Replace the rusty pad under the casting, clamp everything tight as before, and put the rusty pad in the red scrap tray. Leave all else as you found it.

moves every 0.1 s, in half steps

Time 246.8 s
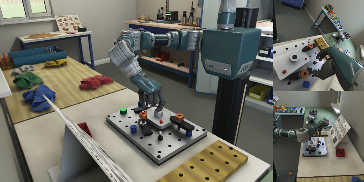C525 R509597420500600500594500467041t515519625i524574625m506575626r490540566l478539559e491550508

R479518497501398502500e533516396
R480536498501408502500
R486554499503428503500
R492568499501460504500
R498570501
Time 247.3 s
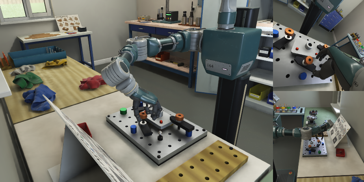C525 R504610420500600500596500527041t515519625i524574625m506575626r490540566l478539559e498557488

R501554502
R503532500e503510497
R502514499
hold
hold
hold
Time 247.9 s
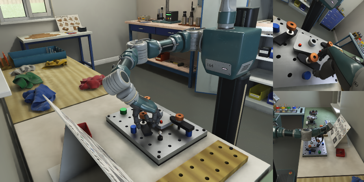C525 R504616420499600500596501527041t515519625i524574625m506575626r490540566l478539559e498560487

R503504500t500501500m500499500
R503510500t501509499i499496500m500496499r500500499
R503518500t500503500i500498500m500497500r500501500
R503522500t501507499i500497500m500496499
R504520499t500498500i500499500m500499500r500500501
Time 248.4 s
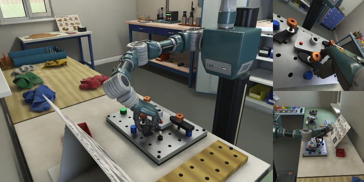C525 R504619420499600500596501527032t515524624i524572625m506571625r490541566l478539559e498562487

R503514500
R503506500m500501500
hold
hold
Rt500505500i500495500m500496500
hold
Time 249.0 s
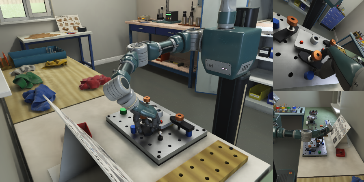C525 R504621420499600500596501527032t515523624i523570625m506570625r490540566l478539560e499563487

Ri500495500
Rt500505499i500497499
Rt502519494i499491497m500492497r500500497l501501498
Rt503531488i498485495m499486494
Rt504534486i498482494m499484493r500500497l501501497
Rm499483493r500500497
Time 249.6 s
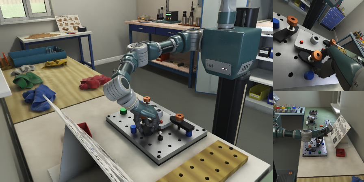C525 R504621420499600500596501527024t515528624i523567625m506567625r490540564l479540558e499563487

Ri498482494r500500497l500500498
Rt504533486r500500497l500500498
Rr500500497l500500498
R503498497507500502500
R505494496517502504500r500501497l500501498
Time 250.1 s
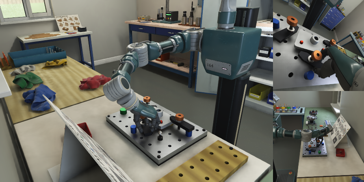C525 R504621420499600500596501527024t515528624i524567625m506567625r490540560l479540554e499563486

R505488493524502506500
R506482495525500508500
R506478498524500506500r500501499l500501498
R504474499521500506500
R500476497517508504500
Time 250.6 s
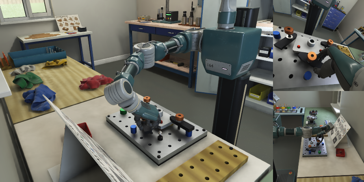C525 R504617419494597522596500526024t515528624i524567625m506567625r490542557l478542551e506561475

R496482498514522504500r500501499
R492488499508534504500
R489492499504540502500
R488494502497542500500e476496531
R490492503488540502500
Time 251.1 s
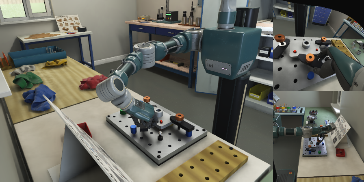C525 R502615419500596528600501497024t515528624i524567625m506567624r490542556l478542551e505561477

R491490505481534503500
R494490505481526503500
R498492504486518502500
hold
hold
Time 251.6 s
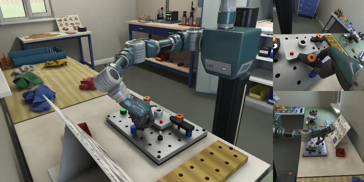C525 R500614419503599515597500476024t514528624i524567625m506567625r490542556l478542551e496560491

hold
R501494502500510500500
R497494503498520501500
R493494504498528501500
R491494505498534501500e485494538
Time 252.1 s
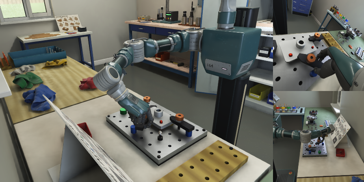C525 R499614420505599514594501465024t514528624i524566625m506567625r490542556l478542551e494561495

R492492506500538500500e485492541
R491492508500540500500e485496541
R492494506498538501500e487496547
R492492509498538501500e489498549
R492492509498538501500e489494543
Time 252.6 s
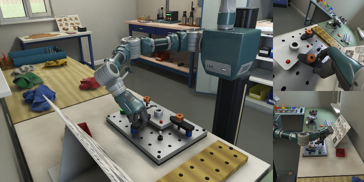C525 R496614421509599511576501435024t514528624i524566625m506567625r490542556l478542551e490559508

R494494508497538503500e490490545
R498494507494528508500t506533486i497482494r499501500
R501496507492518512500
R503496503
hold
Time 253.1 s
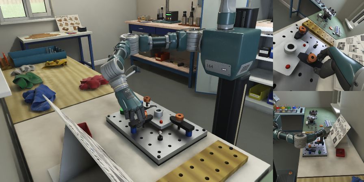C525 R495614423505600505559501420024t514528624i523567625m506567625r490543556l478542551e489557518

R503496497500500500500
R503496500
R503498500t504526491i498486496m500487495
R503500500t501509498i499495499m500495499
Rt500499500i500501500m500501500
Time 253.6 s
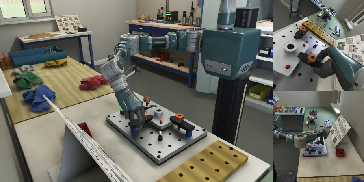C525 R495615423505600504559500419025t515527624i523567625m506567625r490543556l478542551e489557518

Rt500499500i500501500
Rt500499500i500502500m500502500
Rt500499500i500502500m500502500
R503498500498500501500t500494500i500505500m500505500r500499501l500499501
R503488500498500504500t500493500i500506500m500506500r500500503
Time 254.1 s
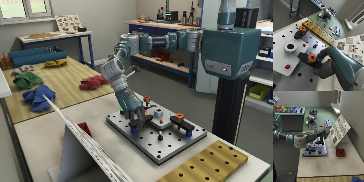C525 R495614423505600504559500419035t514522624i523572625m506572625r490542557l478541551e489557518

R505476503495500507500t501495500i501504500m500503500r500498506l501498505
R515470508494500508500m500501500r500499503l501499503
R524474516495500507500r501497504l501499506
R532484520498500504500r500499505
R534494521500494503500t500501500l500499504
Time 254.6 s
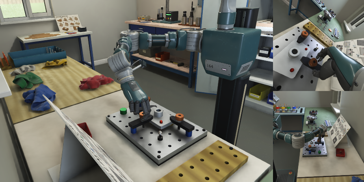C525 R500609426499600500560500420041t515519624i524574625m506574625r490540564l479539558e488554524

R524500516501460502500r500500502l500500502e501506492
R513500510500424500500r500500501e503516453
R507500499502406499500e508516423
R506500498502400499500
R506498500503398500500
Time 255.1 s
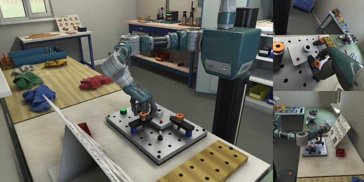C525 R502609428499600500595501470040t515520624i524574625m506574625r490540566l478539560e490557511

R504500502501400502500e524502404
R506500500501400502500
R504498499503402500500e536490415
R504498499503418500500e531478432
R503498500501440502500
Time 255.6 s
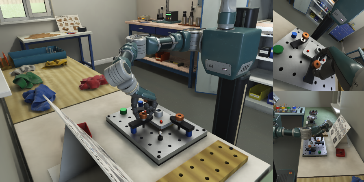C525 R502609428500600500585500553040t515520624i524574625m506574625r490540566l478539560e497555490

R501498502501468502500e513486476
R501500502501488502500
hold
hold
Rt500503500i500497500m500497500
Rt500505500i500495500m500495500
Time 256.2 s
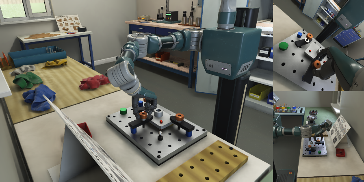C525 R502609428499600500576500565037t515521624i524573625m506573625r490540566l478539560e498553487

R503500500m500495500
Rt500504500i500495500m500495500
Rt500504500i500495500m500495500
Rt500499500i500495500m500495500
Rt499500500i499500500m500499500
Rt500511498i499496499m500495498r500500499l501500499
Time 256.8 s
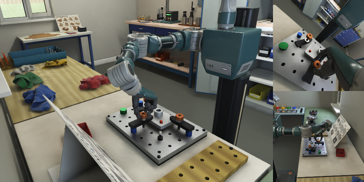C525 R502609428499600500576500565028t515524625i524567626m506567626r490540566l478539560e498553487

R502500499t502523494i498491497m500491496r500500497l501500497
Rt503529490i498486496m499487494
R503500500500504500500m499486494r500500497l501500497
R503498500500522500500t503528490i498485496m499485494r500500497l501500498
R503498500500546500500l500500498
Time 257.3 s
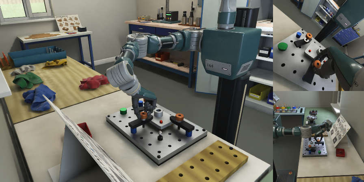C525 R502609428499600500578500563024t515527624i523566625m506566625r490540562l479539556e498553488

R503500500500574500500r500500497l500500498e477506548
R503500500497596500500
R503500500497606500500r500501497l500501498e467502591
R502500499499608498500
R502500499500608500500e479490596
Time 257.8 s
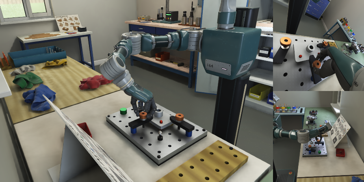C525 R502609428499600500600501491024t515527624i523566626m505566625r490540559l479540553e490554508

R502500499498608501500t502527490r500501498l500501498
R502498499498606501500e492472587
R502498499497604500500
R503498497497592500500i498485495r499502499e507438552
R502498499497578500500
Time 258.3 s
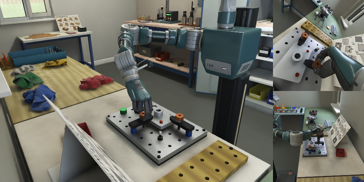C525 R502609428499600501544501410024t515527624i524566626m505566625r490542556l478541551e489544528

R502498499498572501500
R502498499498568501500
R502498499499564498500
R502498499499562498500e504488492
R503500500500568500500e489536496
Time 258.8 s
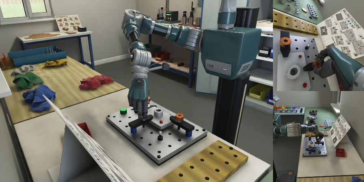C525 R502609428500600500485500401024t515527624i524565625m505566625r490543556l478541551e492531528

R500498500500584500500e484556484
R500498500497596500500
R502498499498604501500
R502498499498608501500
R502498499500610500500e517494402
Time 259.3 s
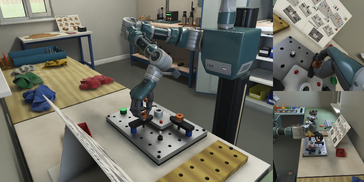C525 R502609428500600500415500447024t514527624i524565625m505566625r490543556l478541551e491539515

R500498500500610500500e526484400
R500498500500608500500e530490405
R501498502500608500500
R501498502500610500500e534498422
R504498502502604499500e534496432
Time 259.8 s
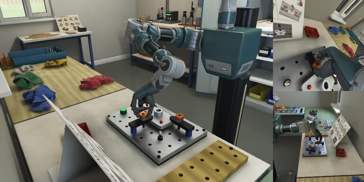C525 R502609428500600499405500532024t513527624i524565625m506566625r490543556l478541551e498537492

R504498502502584499500t506528490e527500448
R504498502500560500500e521492466
R505498503500532500500t510528490i498488496
hold
hold
